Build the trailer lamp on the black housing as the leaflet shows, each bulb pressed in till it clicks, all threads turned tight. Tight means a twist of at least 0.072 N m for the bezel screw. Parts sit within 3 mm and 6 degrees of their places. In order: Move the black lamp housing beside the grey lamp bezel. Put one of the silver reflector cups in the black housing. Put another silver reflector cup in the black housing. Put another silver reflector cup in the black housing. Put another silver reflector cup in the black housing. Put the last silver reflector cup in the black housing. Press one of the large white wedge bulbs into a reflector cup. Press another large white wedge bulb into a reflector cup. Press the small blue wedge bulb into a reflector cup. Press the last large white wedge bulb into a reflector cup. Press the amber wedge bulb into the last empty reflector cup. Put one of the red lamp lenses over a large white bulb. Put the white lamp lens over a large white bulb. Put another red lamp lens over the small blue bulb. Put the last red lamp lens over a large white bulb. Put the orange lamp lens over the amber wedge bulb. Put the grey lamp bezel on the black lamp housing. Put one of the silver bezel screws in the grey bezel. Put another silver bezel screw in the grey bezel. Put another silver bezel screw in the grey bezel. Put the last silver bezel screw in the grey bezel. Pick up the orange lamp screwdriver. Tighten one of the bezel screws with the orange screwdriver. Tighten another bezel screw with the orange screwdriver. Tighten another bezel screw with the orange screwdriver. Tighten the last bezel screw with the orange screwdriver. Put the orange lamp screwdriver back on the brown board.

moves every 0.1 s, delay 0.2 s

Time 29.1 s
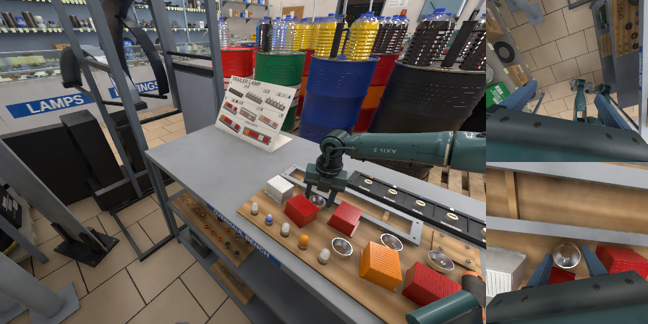C535 R560615358500600500592500461050e608537305 L389534294500600500596500527110e374510226 E484535

R500500500500500500460
R500500500500500500490
R500500500500500500490
R500500500500500500490
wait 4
R500497500
R500492500
R500481500
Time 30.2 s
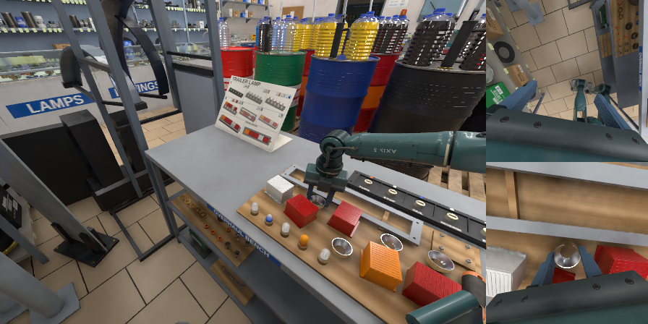C535 R560614358500600500592500461045e608537305 L389534294500600500596500527110e374510226 E484535

R502471501
R509467504
R517471508499499500500
R529481514499497500500
R540491518500496500500e506498493
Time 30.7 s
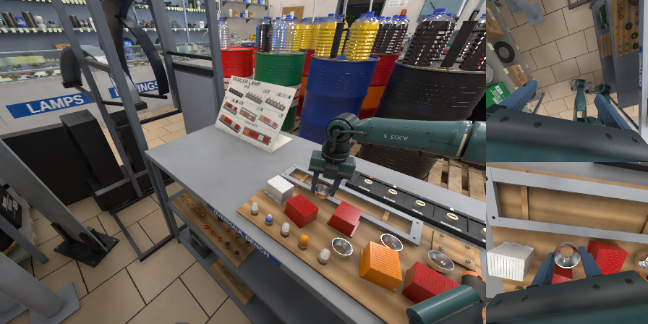C535 R566600361500600500593500462045e611534302 L389534294500600500596500527110e374510226 E484535

R546498520500496500500e505499494
R547499522500496500500
R548500522500496499500
R548499522500496499500
R548499521500496499500
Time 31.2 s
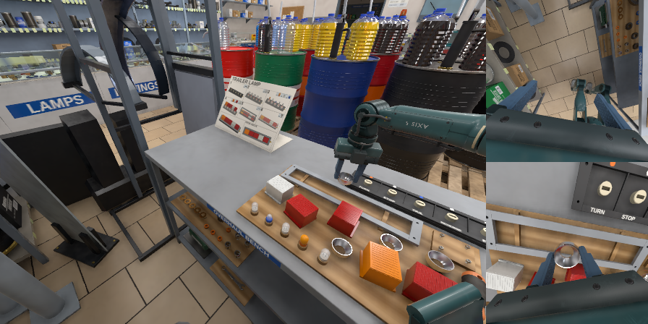C535 R590599372500600499595500470045e612534301 L389534294500600500596500527110e374510226 E484535

R546500521500495500500
R541506519500496499500
R534513516501497499500
R522520511501498499500
R511523506
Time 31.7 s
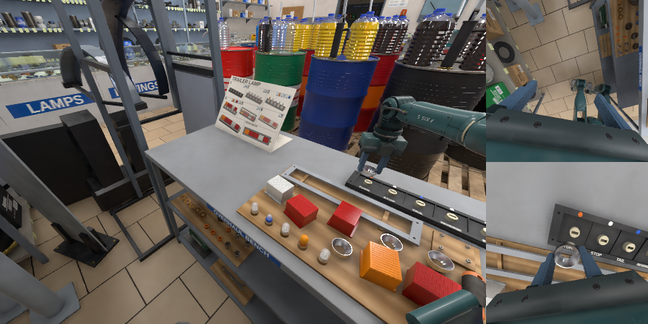C535 R612602382500600499597500476045e606537307 L389534294500600500596500527110e374510226 E484535

R504518502
R501510501
hold
R499501500
hold
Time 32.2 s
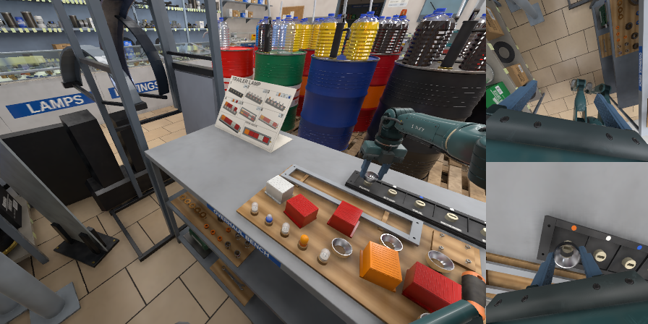C535 R614608383500600499597500476045e604541310 L389534294500600500596500527110e374510226 E484535

R500500500
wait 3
R501501500
R501502500
R501504501
R501506501
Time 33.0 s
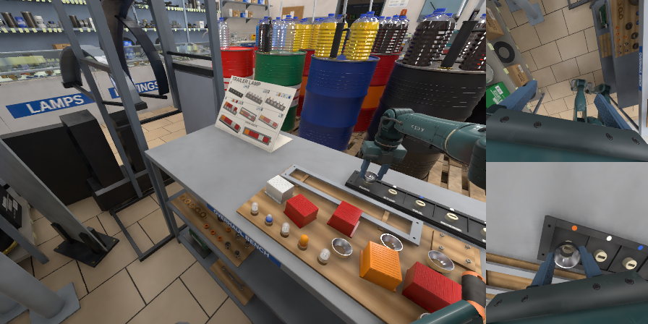C535 R614609383500600499597500476045e604541310 L389534294500600500596500527110e374510226 E484535

R502507500
R502508500
R501509500
R499508500
R499506500
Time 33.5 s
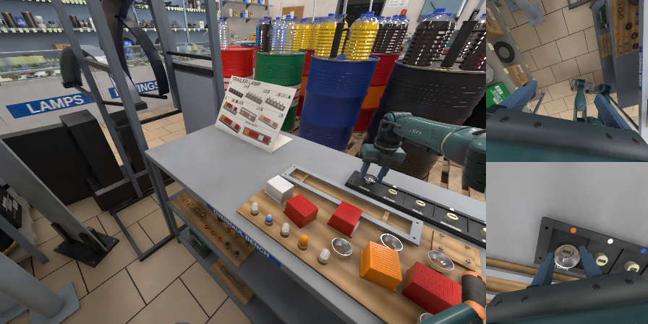C535 R615613383500600499597500476045e602543310 L389534294500600500596500527110e374510226 E484535

hold
R500501500
hold
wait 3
R500501500500499500511
hold
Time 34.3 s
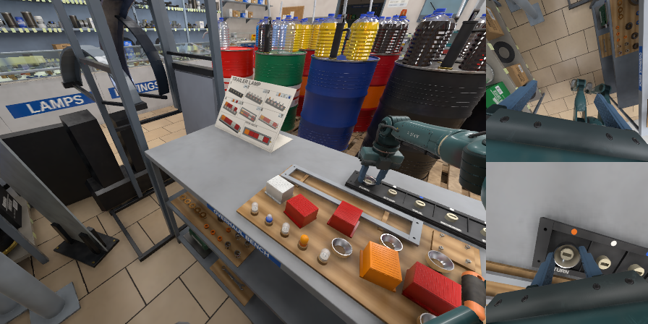C535 R615614383500600500597500477046e602544311 L389534294500600500596500527110e374510226 E484535

hold
R500500500
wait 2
R500493500
R499484500
R497474496500501500500
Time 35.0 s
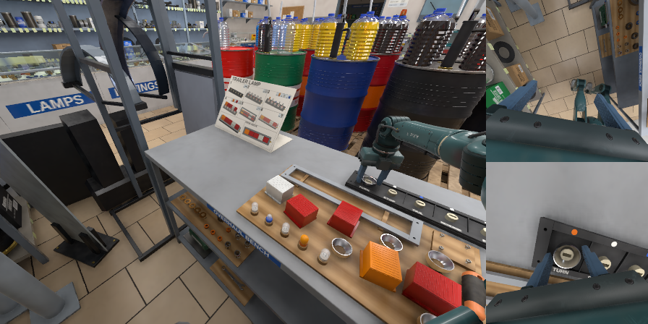C535 R614614383500600500597500477056e603544310 L389534294500600500596500527110e374510226 E484535

R493470490e516482486
R484476479500502500500e524481477
R475486469500503500500e529490470
R470495462500503501500e528497468
R467498459500503501500e525502467
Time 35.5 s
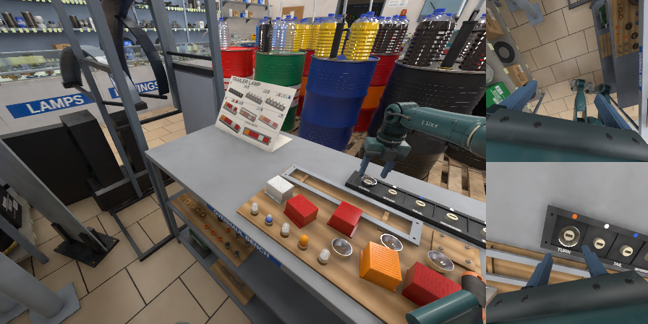C535 R606602372500600500597500474056e613536300 L389535294500600500596500527110e374510226 E484535

R465500458499503500500
R465500458499504500500
R466500458500504501500
R466500457500503501500
R466500457499503501500
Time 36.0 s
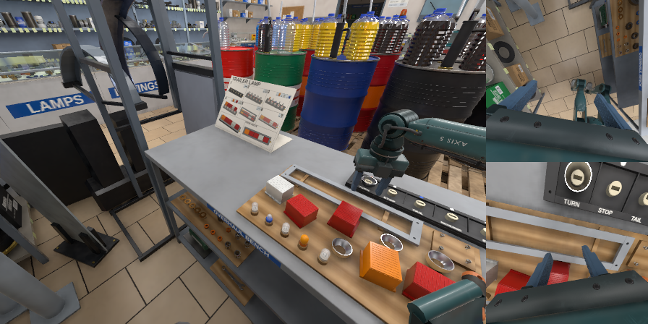C535 R590601352500600500595500469056e623539285 L389534294500600500596500527110e374510226 E484535

R466500458499504500500
R465500458499504500500
R466501458499503501500
R469505461500503501500
R473511467500503501500
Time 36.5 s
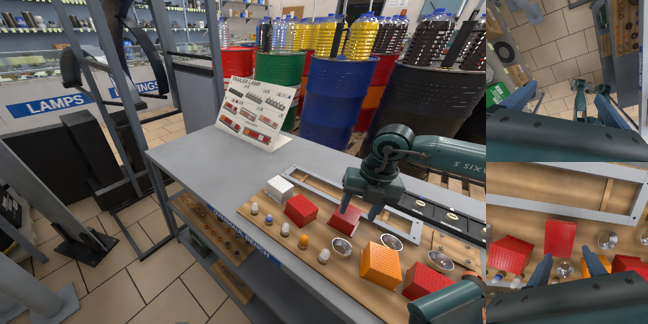C535 R570601327500600500593500463056e626541278 L389534294500600500596500527110e374510226 E484535

R482520478
R490524489
R496519496499500500500
R499511498
R500505500
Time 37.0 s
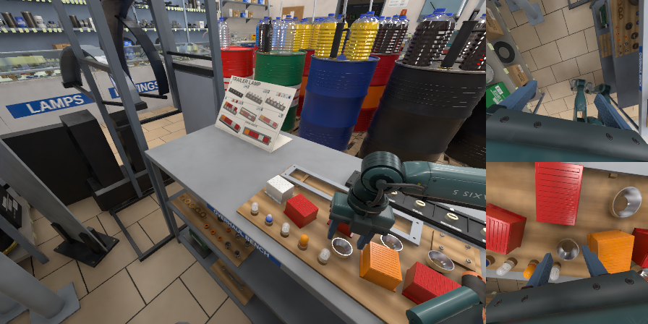C535 R563610319500600500592500460056e626542280 L389534294500600500596500527110e374510226 E484535

hold
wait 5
R500501500
R500502499
R501506499
R501509499
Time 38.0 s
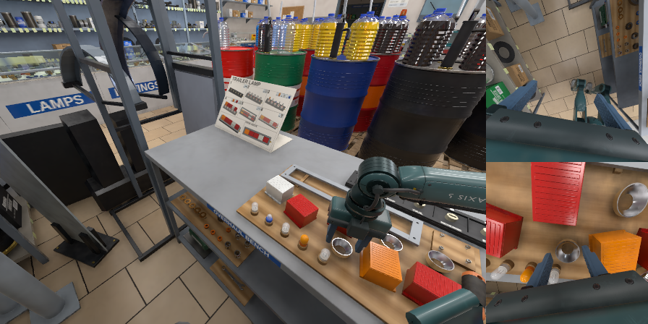C535 R563611319500600500592500460056e626542280 L389534294500600500596500527110e374510226 E484535

R500509499
R500507500
R500504500
hold
hold
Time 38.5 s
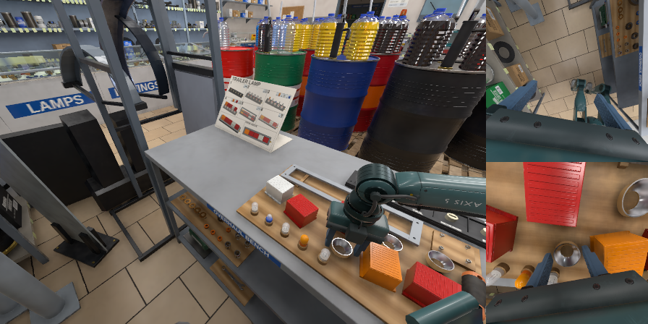C535 R563615318500600500592500460056e625542281 L389534294500600500596500527110e374510226 E484535

R500500500500500500460
R500500500500500500460
R500500500500500500460
R500500500500500500460
R500500500500500500490
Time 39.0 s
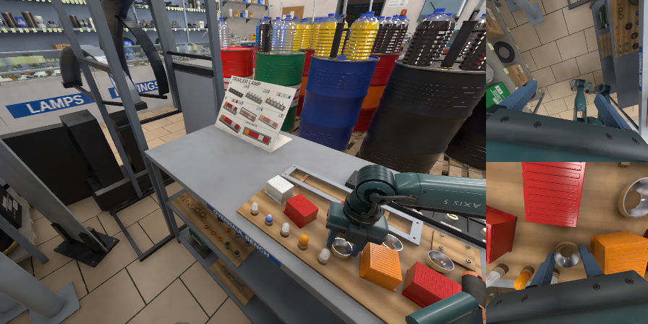C535 R563615318500600500592500460046e625542281 L389534294500600500596500527110e374510226 E484535

R500500500500500500490
R500500500500500500490
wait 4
R500496500
R500491500
R500481500
R502471502
R508468506500499500500
R516471512
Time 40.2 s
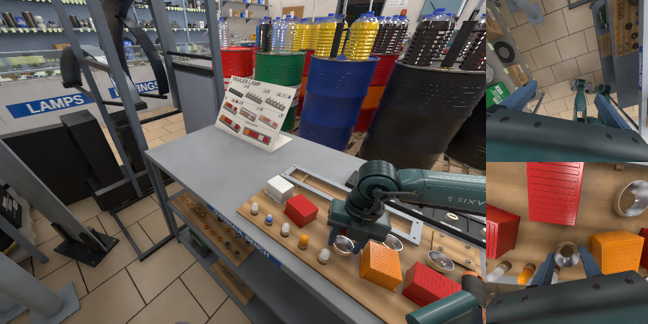C535 R563609318500600500592500461046e626542279 L389534294500600500596500527110e374510226 E484535

R527481521500498500500
R536491528500497500500
R540498531500497499500
R541500532500497499500
R542500532500497499500
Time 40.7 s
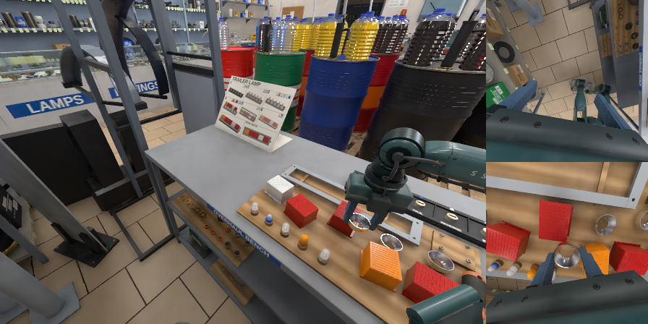C535 R576599329499600500593501464046e628542274 L389534294500600500596500527110e374510226 E484535

R542500533500497499500
R542500533500497499500
R542500533501497500500
R542499533501497500500e494493515
R541499533500497499500e491490519 Le500498499
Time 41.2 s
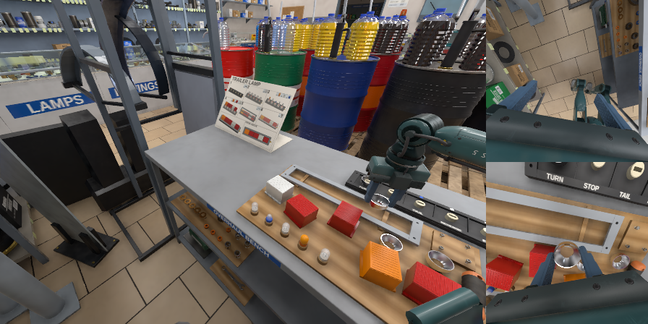C535 R599599346500600499595500469046e627542278 L389534294500600500596500527110e374510226 E484535

R541500532500497499500e488490524
R541500533501497499500
R537506529501497499500
R531513524500497499500
R520520516
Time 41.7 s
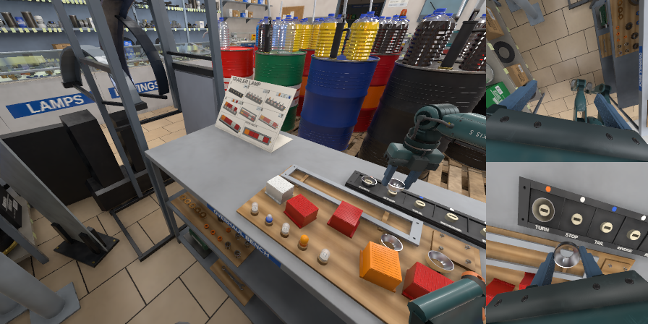C535 R621599364499600499597501475046e620537290 L389534294500600500596500527110e374510226 E484535

R510523509
R504519504
R501511502
hold
hold
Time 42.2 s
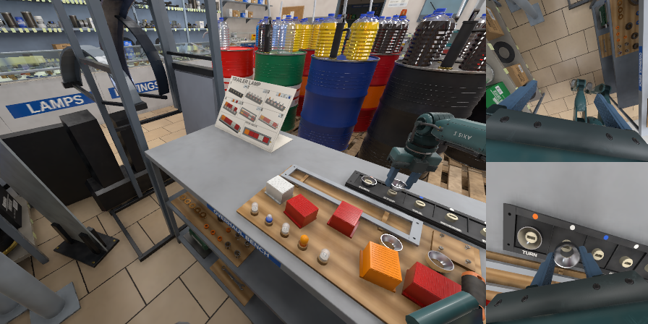C535 R628608370500600499597500476046e615540297 L389534294500600500596500527110e374510226 E484535

hold
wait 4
R500501499
R500502499
R500504500
R500506500
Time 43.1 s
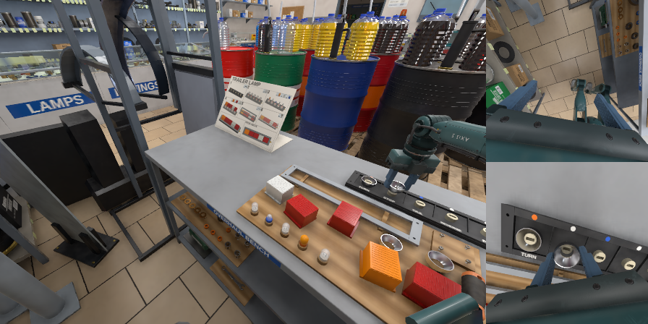C535 R628609369500600499597500476046e616540297 L389535294500600500596500527110e374510226 E484535

R500508500
R500509500
R500509500
R500508500
R500506500
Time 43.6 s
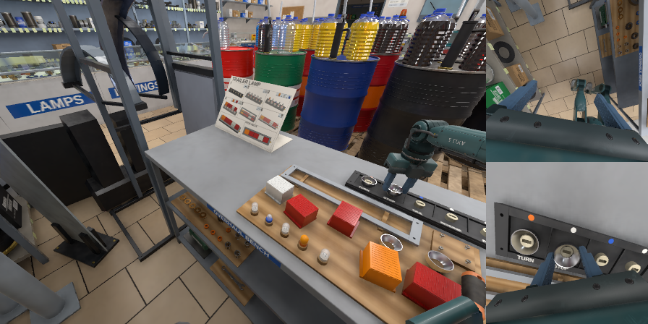C535 R628613369500600499597500476046e615541298 L389535294500600500596500527110e374510226 E484535

hold
R500502500
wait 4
R500502500500500500510
hold
R500501500
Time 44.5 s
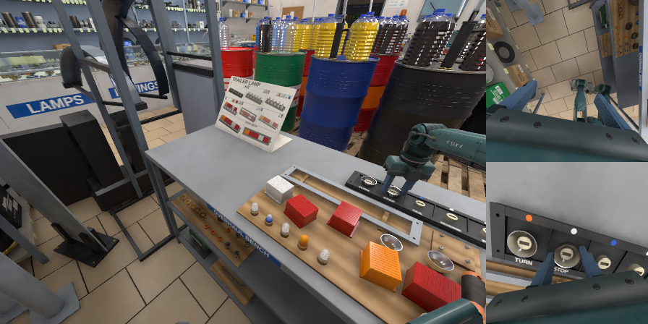C535 R628615370500600500597500476049e615542298 L389535294500600500596500527110e374510226 E484535

hold
hold
hold
R500493500
R499484500
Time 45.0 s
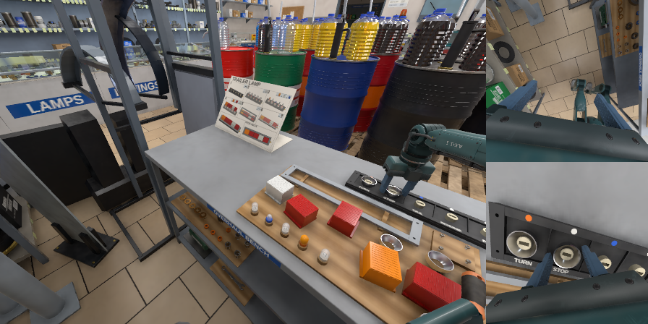C535 R628615369500600500597500476056e615542298 L389534294500600500596500527110e374510226 E484535

R497474496
R494470490
R486476479
R479486468
R474494460
